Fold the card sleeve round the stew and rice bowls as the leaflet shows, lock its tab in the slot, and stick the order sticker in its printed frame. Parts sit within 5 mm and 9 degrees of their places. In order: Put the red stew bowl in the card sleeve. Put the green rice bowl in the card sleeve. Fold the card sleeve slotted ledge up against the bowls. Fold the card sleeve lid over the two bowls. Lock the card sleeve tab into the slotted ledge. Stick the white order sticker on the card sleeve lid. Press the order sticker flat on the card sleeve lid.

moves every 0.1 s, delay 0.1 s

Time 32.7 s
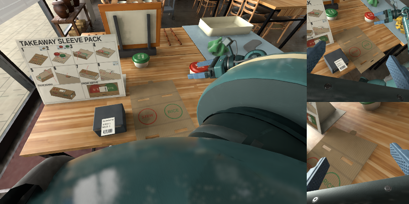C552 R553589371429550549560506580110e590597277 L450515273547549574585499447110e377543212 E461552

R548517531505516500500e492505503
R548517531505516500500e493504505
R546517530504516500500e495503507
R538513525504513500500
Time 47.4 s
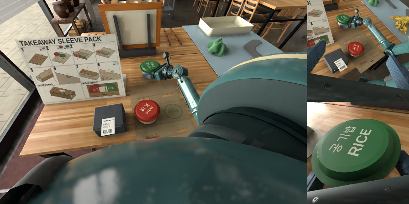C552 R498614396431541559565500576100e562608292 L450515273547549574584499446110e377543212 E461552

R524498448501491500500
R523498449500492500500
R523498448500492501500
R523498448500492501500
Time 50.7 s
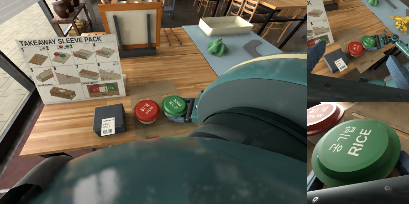C552 R525622337415540535538499593109e584594243 L450515273547549574585499447110e377543212 E461552

hold
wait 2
R510500496
R520499492
R526499489
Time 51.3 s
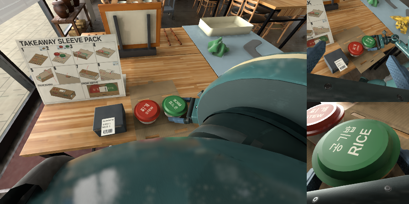C552 R527622336415540535538500593110e585593241 L450515273547549574585499447110e377543212 E461552

R527497489
R525490490499500497500
R521482492497500495500
R515477494497500493500e513485496
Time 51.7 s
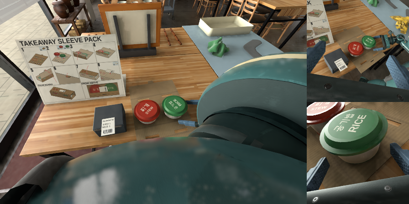C552 R538619331416543534538499593110e589587237 L450515273547549574585499447110e377543212 E461552

R510477496497499494500e508492498
R505485498499500496500e503497499
hold
R500500500500500500500
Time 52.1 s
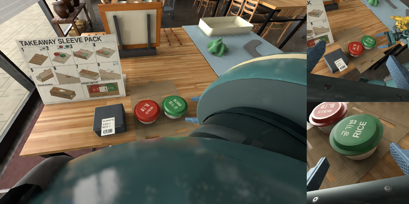C552 R542611330420550533538500593110e591584236 L450515273547549574585499447110e377543212 E461552

R500500500
B499500499
B497497494
B494491484
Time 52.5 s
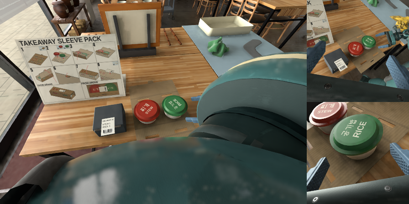C552 R542611330420550533537500593110e592584237 L450515273547549574585499447110e377543213 E461552

B489484472
B485477462
B481472453
B478469446
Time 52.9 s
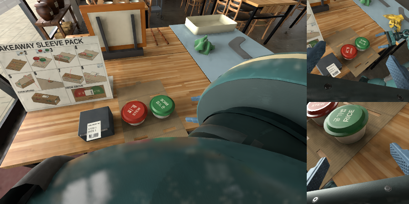C552 R542611330420550533537500593110e591584237 L450515273547549574584499446110e377543213 E461552

B476467441
B475466439
B475466439
B476468443
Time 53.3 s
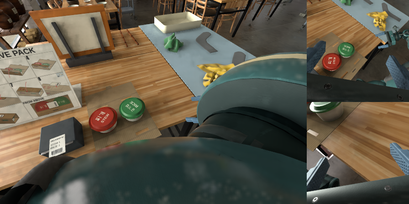C552 R542611330420550533537500593110e591584236 L450514273547549574584499447110e376543212 E461552

B478470447
B482475455
B486480464
B491486475
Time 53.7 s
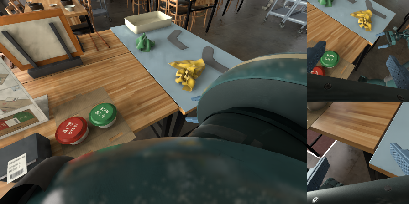C552 R541611330419549533537500593110e591584237 L450514273547549574585500447110e376543212 E461552

B495492487
hold
hold
hold
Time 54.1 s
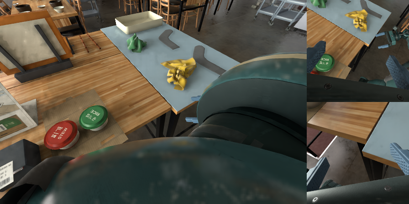C552 R542611330420550533537500593110e591584237 L450514273547549574585499447110e377543213 E461552

R500500500
hold
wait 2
E509500
E533500
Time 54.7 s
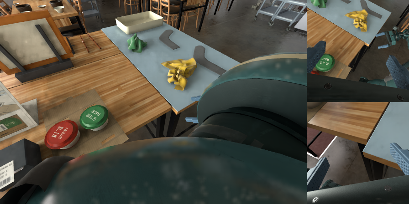C552 R542611330420550533537500593110e591584237 L450514273547549574585499447110e377543213 E461552

E567500
E600500
E622500
E628500
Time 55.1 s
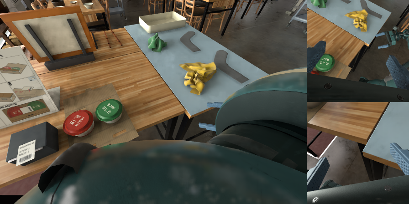C552 R567611315432550553561500579110e589584212 L463514285565549558567499425110e376543248 E477552

E615500
E586500
hold
hold
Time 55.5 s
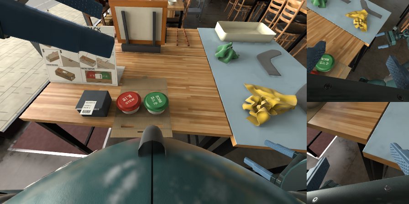C552 R596611277463550578590500543110e570584175 L491514296584549523526499404110e396543302 E504552

hold
hold
hold
hold
hold
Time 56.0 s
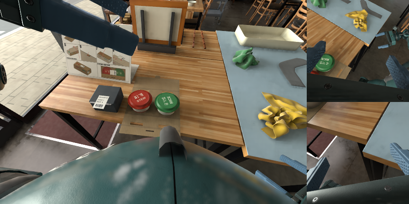C552 R598611272466550580592500539110e568584172 L494514297585549519522499402110e399543307 E507552

R489500506496499503460 L497505505500504505460
R477501513493497506460 L495514510499508510460
R467501519490496509460 L494531513499509511460
R462501521488495510460 L495546511499508510460
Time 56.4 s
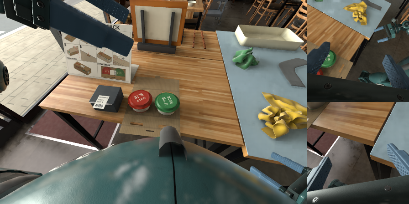C552 R590611277460553574590510542091e572584172 L492521300581558511513501401087e399546306 E507552

R460500521487495511460 L495554508500507508465
R459500521487495511460 L495557507500506507500
R460500521487495511460 L496557506500505507500
R460499521487495511460 L496556506500505507500
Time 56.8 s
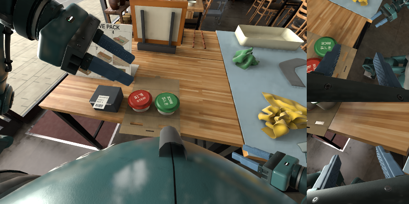C552 R574611286446559561584532544055e585588180 L490543304575566504504501400052e395560298 E507552

R460499522487495511467e523519537 L496556506500505506500
R460499522487495511500 L496557505499504506500
R461499521487495511500 L496556505500504505500
R461499521487495511500 L497555505500504505500
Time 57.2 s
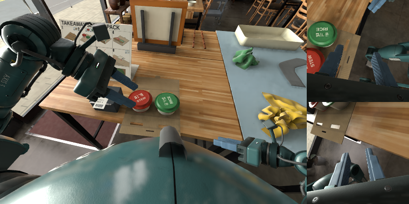C552 R557611295433559545574553542022e593596197 L489567306570571499498501400052e390570288 E507552

R461499521487496511500 L497555504500503505500
R461498521487496510500e497518546 L497556504500503504500
R466497518489496509500e493516541 L496556503500503504500
R474498514492497508500 L497555504500502503500
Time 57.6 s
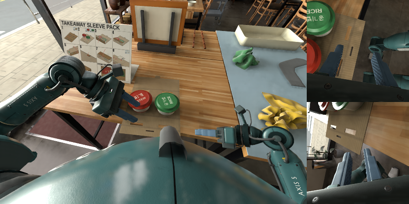C552 R541611304422555530563569535022e594603216 L488591308566575496493501400052e388576279 E507552

R485499508495498505500 L497555503500502503500
L498553503500502503500
L498546502500502503500
L498535502500501502500
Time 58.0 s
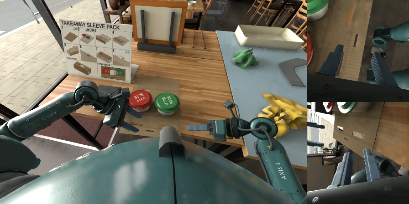C552 R537610306419553526559574533022e592604221 L488612309562578493489500401052e389581273 E507552

L498519501500501502500
L499506501
L500500501
hold
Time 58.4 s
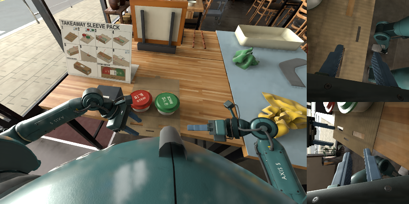C552 R537610306419553526559574533022e592604220 L487617310561579493489500401052e390582273 E507552

hold
hold
hold
R500501501
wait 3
L503507500
